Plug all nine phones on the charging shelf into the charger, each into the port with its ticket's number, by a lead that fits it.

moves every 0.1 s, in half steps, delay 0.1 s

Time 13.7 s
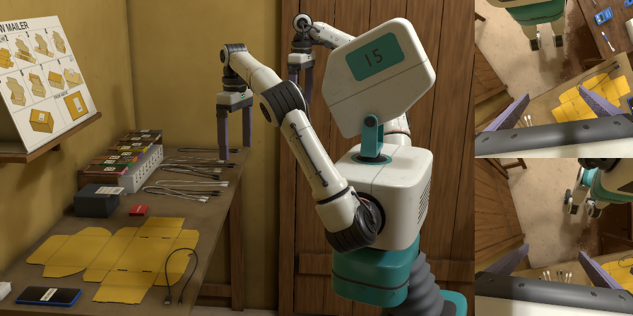C518 R551597677500600500454500411128e616565663 L498613603500600500454500411128e524564535

hold
L495508504504502498500
L490518513509504496500e472512486
L479536527519506494500e455520472
L468556542534508492500
L467568558545510489500
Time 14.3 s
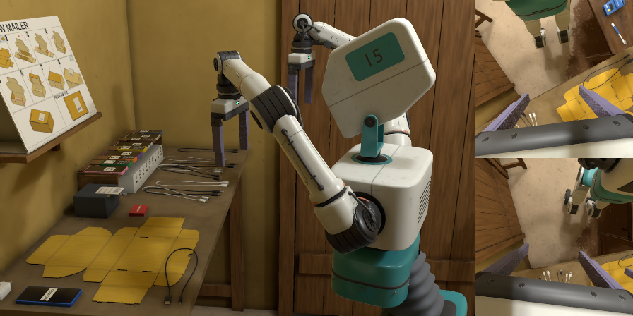C518 R551597677500600500454500411128e616565663 L493621609505599515450516415128e515567529

L471568567555508487500
L478556571560504487500e437548431
L485538570561498491500e447548434
L491516569561490491500e454550439
L493496569561484489500e462550447
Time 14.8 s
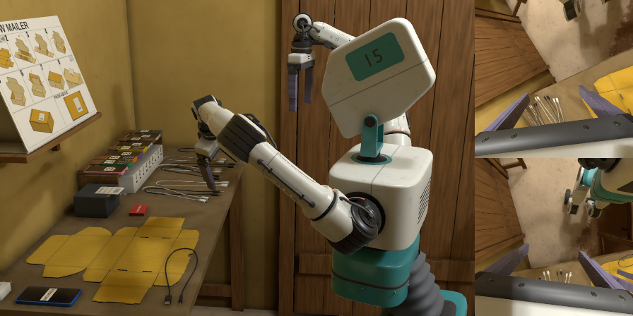C518 R551597677500600500454500411128e616565663 L488634628515575564454562437128e499581512

L491474565561478489500e473542457
L487454560560472487500e482530469
L484434557556466482500
L481418552554462479500
L481406547552460475500
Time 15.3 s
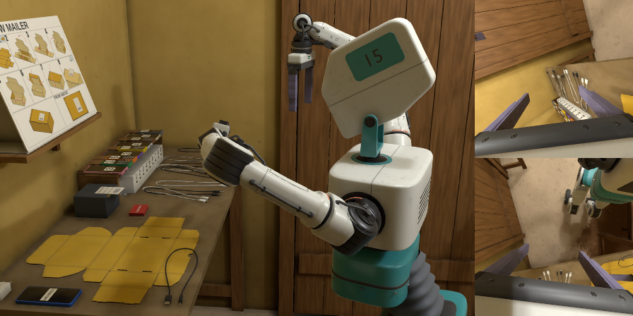C518 R551597677500600500454500411128e616565663 L485619644499529596479593471128e495586506

L479398542552456469500e524462535
L480400539549454461500e533456551
L481406532546454456500e540454561
L486418523545454448500e547456567
L493436514542454442500e550460570
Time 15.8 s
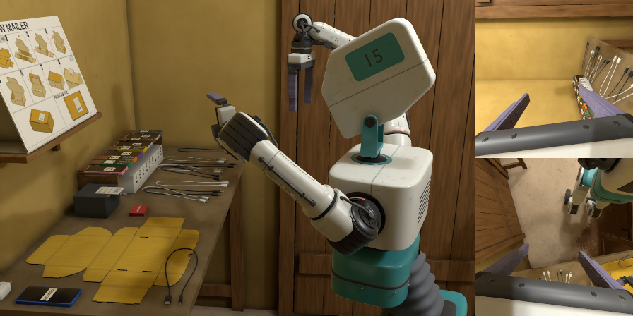C518 R551597677500600500454500411128e616565663 L480594654461494592523596515128e505575520

L499468503536450436500e552468569
L503504488530446430500e549476566
L506544465521442428500
L506576439509438426500
L503596411497438429500
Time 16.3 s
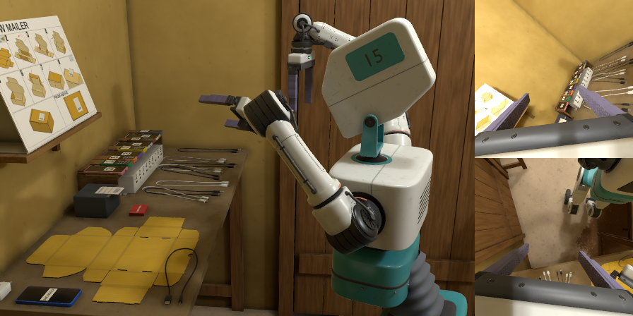C518 R551597677500600500454500411128e616565663 L481598647421516559556559558128e517569537

L497606388485438435500
L491604369477442438500
L488594359473446442500e476510480
L487582351471452445500e476506465
L493574348471456443500e467512453
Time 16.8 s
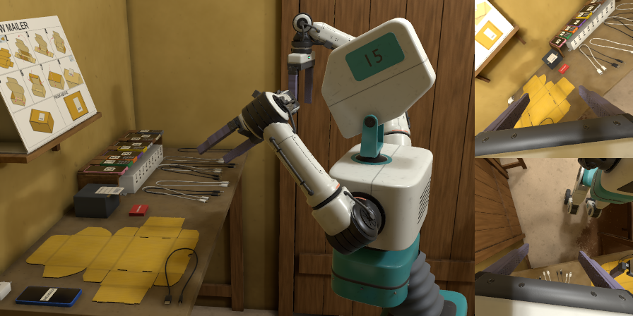C518 R551597677500600500454500411128e616565663 L480624612427568507548543576128e513571533

L502564349475460437500e453522442
L512560348479462433500e445532428
L528552348485464426500e443542414
L543542353490466417500e456540399
L552528375499470418500e469540398
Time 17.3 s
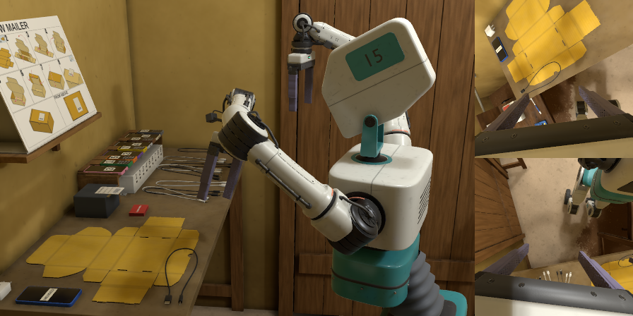C518 R551597677500600500454500411128e616565663 L486639571489596476544526586128e500579512

L555514402508474424500e473550403
L545504432511480441500e479548422
L528500459509488461500e489534450
L514500481504494479500
L504500494
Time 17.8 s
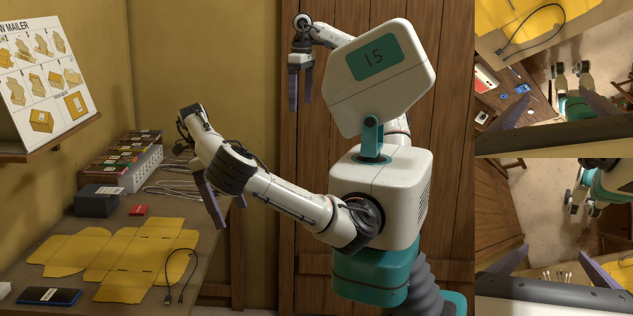C518 R551597677500600500454500411128e616565663 L496640554537592485537500593128e496589494

hold
hold
hold
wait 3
R503498501499502503500
R506498504
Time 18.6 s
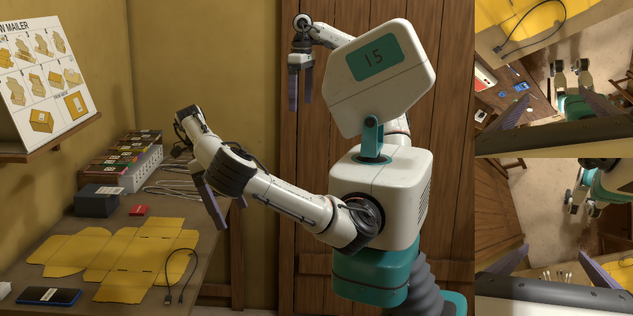C518 R551597677499600500453500412128e617565663 L496640554538591485537500593128e495589494

R509498505500502504500
R511498504498504505500
R512496503496504506500
R513496505497504508500
R513496505498504510500e532504503
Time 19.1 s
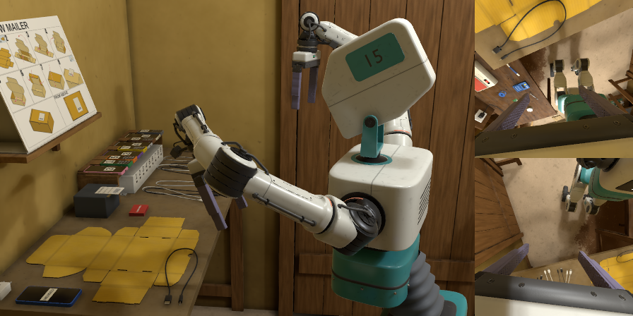C518 R554596678494600498451495413128e622567665 L496640554538591485537500593128e495589494

R516496506496506511500e534504503
R518496505494506511500e535510506
R518498505495506513500e538514507
R519498505495506513500e541516508
R520496502493506514500e542520510
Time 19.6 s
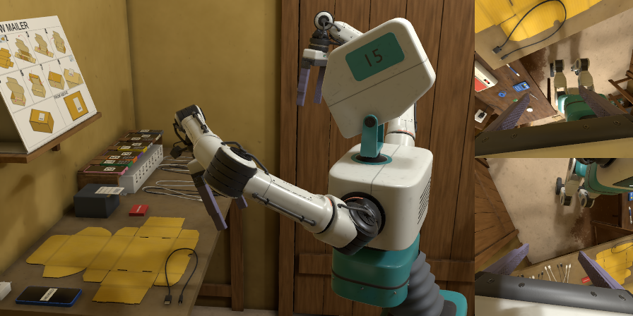C518 R559595679482598494447485416128e633570666 L496640554538591485537500593128e495589494

R519498503491506515500e542524510
R519500503490504517500e544528511
R519500498490504517500e545532513
R517500495488504518500e545534513
R515502494486504519500e543538514
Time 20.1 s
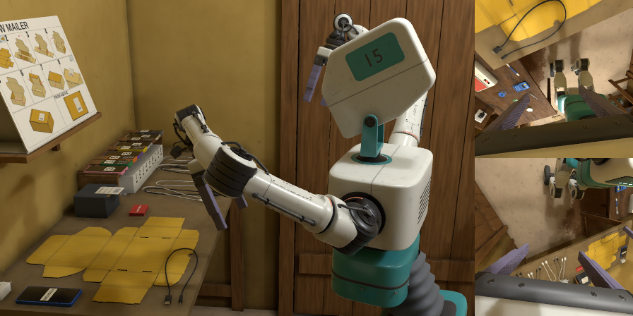C518 R564595679465593487447468421128e645578670 L496640554538591485537500593128e495589494

R514504492486502519500e541544515
R510504487487502521500e538550516
R507502482485500522500e534552518
R506500478484498522500e530556519
R503500472484496522500e524558520
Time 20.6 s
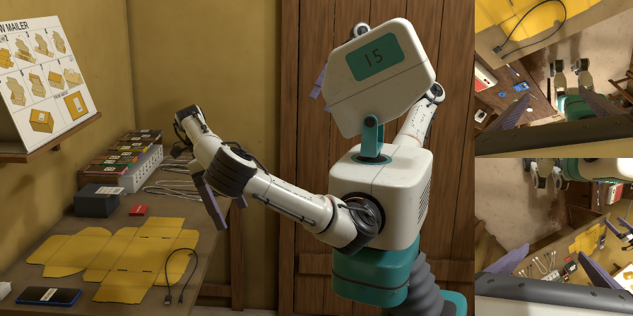C518 R567596675446580475455448428128e655592674 L496640554538591485537500593128e495589494

R500500465483492521500e516560521
R496498460483490521500e509562525
R493494455482488523500e502564525
R494490446482486523500e496566526
R494488437483482521500e484566529
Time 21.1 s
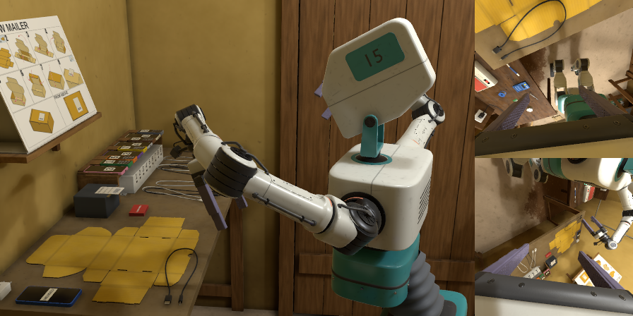C518 R566594663434561457476428435128e658610681 L496640554538591485537500593128e495589494

R494486431483480521500e477560527
R489484426479480518500
R480478424468484512500
R459476435449494498500e441554530
R437478456436502482500e435546531 Le500496500
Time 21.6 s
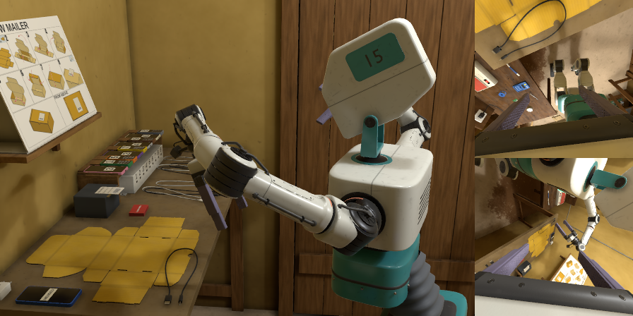C518 R560589643435537434493410456128e648625689 L496640554538591485537500593128e495588494

R421480474431506471500e438534523 L500502500e501500502
R413484477428508464500e443524519 Le501504497
R410488478427508458500e445522515
R408494475429504452500e447514512
R408498468430502450500e443508510
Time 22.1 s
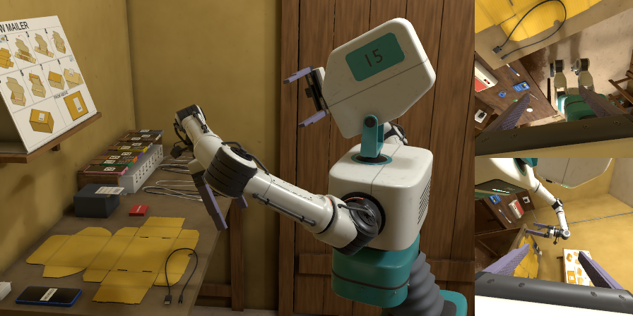C518 R536586635439510421458412522128e630632694 L496640554538591485537500593128e495589494

R407504462431502447500e449508507
R406514456435502446500e441506504
R407522451438500442500e440500502
R408530444440498439500e442496501
R413540440442500438500e437492497
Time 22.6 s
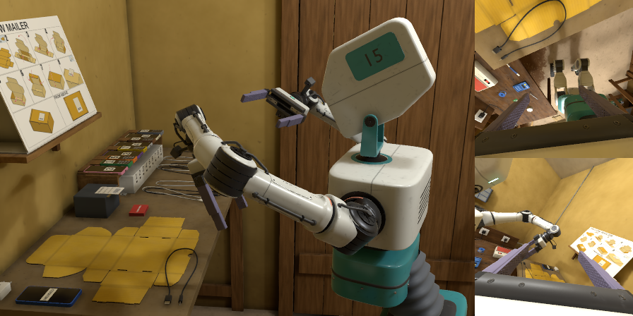C518 R511590621440493420424472559128e613633696 L496640554538591485537500593128e495589494

R417550434446500436500e439486494
R422554431444500433500e437480490
R429546437437500427500e438482488
R435526452422500423500e445486489
R439500476405502417500e453490488
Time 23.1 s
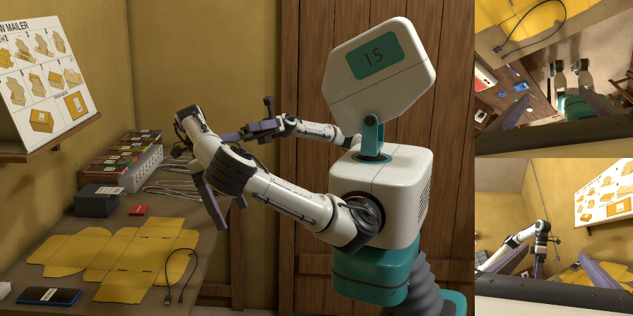C518 R490601603435487425434559547128e595629693 L496641554538591485537500593128e495589494

R439488500395502410500
R438494514394502411500
R438514518395504410500
R441536515397506410500e468502488
R448560510402506410500
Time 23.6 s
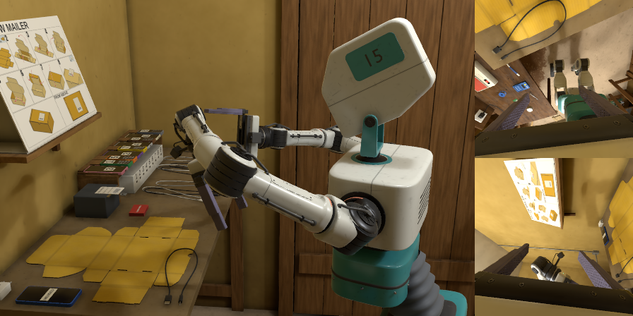C518 R473603605418483446509591458128e585629690 L496641554538591485537500593128e495589494

R456578504405508408500
R465590500409512407500
R477586497415518411500e469498483
R486566502423522418500e471490484
R491534508431524427500e472484486
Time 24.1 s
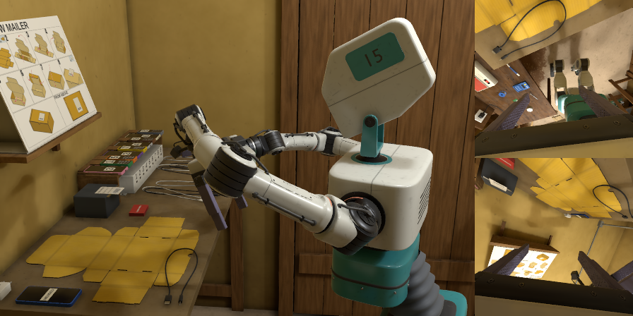C518 R465625606410517459541500409128e577630685 L496640554538591485537500593128e495589494

R495506513441522436500e473480483 Le500500500
R503490512451518443500e476478484 Le500500500
R512490503465508450500e478480484
R523502492491492458500e477474482
R531522482520476471500e479474483
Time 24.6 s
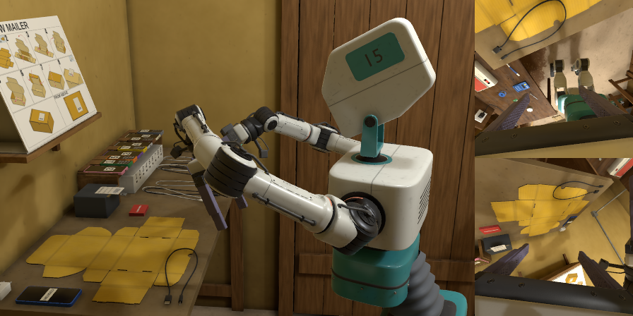C518 R467626607425550457518452414128e570624681 L496641554538591485537500593128e495589494

R534534478539462485500
R534540483548456494500
R532542488549454498500
R532540488546454501500e485482485
R533538490542452501500e487480486
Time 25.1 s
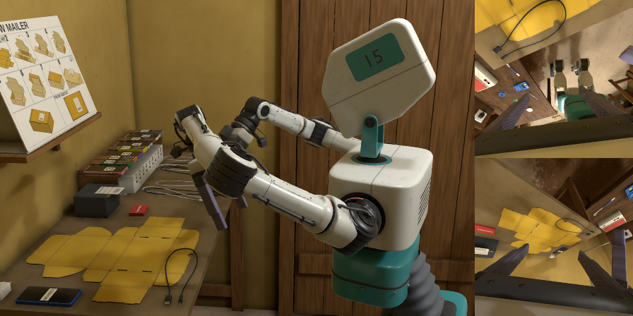C518 R476635603444571456550486414128e565619677 L496640554538591485537500593128e495589494

R536534493541450499500e486480484
R537530495539448500500e489480485
R537526495535446500500e489482485
R538522497530446498500e489484485
R539520498527448497500e489484485
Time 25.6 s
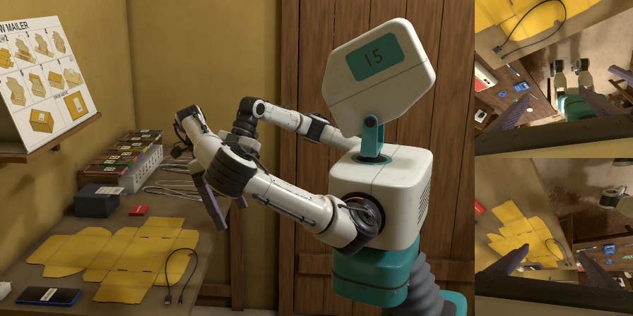C518 R486643601466586461585510449128e562614673 L496640554538591485537500593128e495589494

R539518498525448498500e492484486
R539514500523448499500e492484486
R538512501521448497500e491482484
R536508502518448496500e491484484
R538506503514450496500e492488486
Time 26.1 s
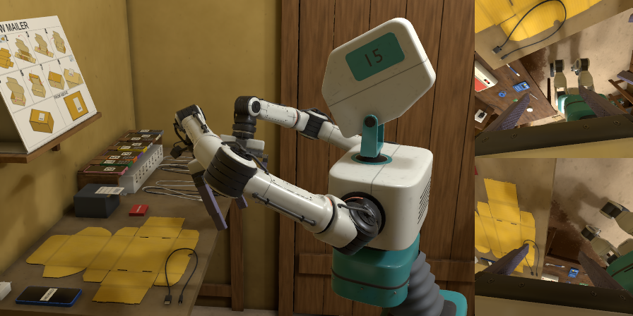C518 R498647601488594469599514505128e560609668 L496640554538591485537500593128e495589494

R537504504511452495500e494484487
R535502504511452495500e494486487
R532500503509454496500e492488486
R530500504507456495500e494488487
R530498504506458493500e494488487
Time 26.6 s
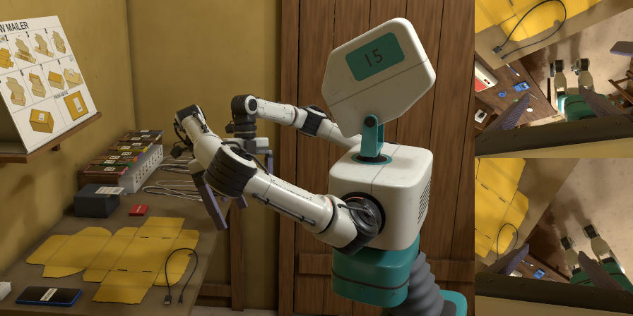C518 R506648602504597475589508544128e558606665 L496640554538591485537500593128e495589494

R528496505504460494500e495490489
R526496504502462495500e495490489
R526496504502464495500e495490489
R524494505502466495500e495490489
R522494506501468493500e498492490
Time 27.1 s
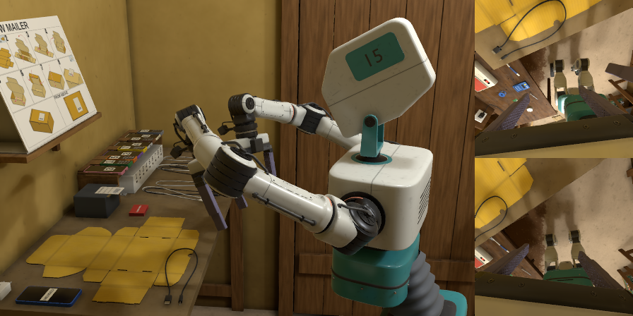C518 R514646603517597481568502574128e557603662 L496640554538591485537500593128e495589494

R519494505499470494500e498492490
R519494503498474495500e497494493
R517494504500476496500e499492494
R515494504498478496500e497492493
R512494503498480495500e498496495
